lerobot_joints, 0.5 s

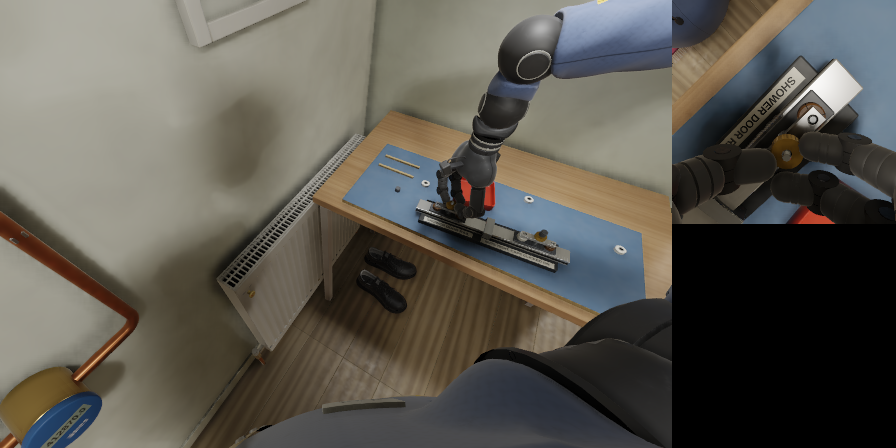R joints -38 114 30 133 -69 6 150, 527 -431 71, 0 0 -100, 100 -3 0, 5, tips 0 -17 158, 15 20 161, -15 2 157. Torso joints 536. Base. Camera 139 -15 607, 60 -17 -78, -26 -96 1
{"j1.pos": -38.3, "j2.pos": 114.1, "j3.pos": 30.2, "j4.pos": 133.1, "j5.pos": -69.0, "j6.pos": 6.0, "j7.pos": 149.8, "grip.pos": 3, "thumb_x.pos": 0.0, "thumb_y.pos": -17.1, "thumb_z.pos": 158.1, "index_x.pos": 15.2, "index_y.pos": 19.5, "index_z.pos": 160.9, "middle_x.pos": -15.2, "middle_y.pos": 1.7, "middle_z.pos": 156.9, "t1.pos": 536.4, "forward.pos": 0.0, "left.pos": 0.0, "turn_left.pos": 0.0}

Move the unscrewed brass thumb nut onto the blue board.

{"j1.pos": -38.2, "j2.pos": 115.6, "j3.pos": 29.4, "j4.pos": 132.4, "j5.pos": -67.4, "j6.pos": 6.6, "j7.pos": 95.5, "grip.pos": 0, "thumb_x.pos": 0.0, "thumb_y.pos": -9.8, "thumb_z.pos": 154.1, "index_x.pos": 15.2, "index_y.pos": 9.4, "index_z.pos": 156.5, "middle_x.pos": -15.2, "middle_y.pos": 1.7, "middle_z.pos": 156.9, "t1.pos": 536.5, "forward.pos": 0.0, "left.pos": 0.0, "turn_left.pos": 0.0}
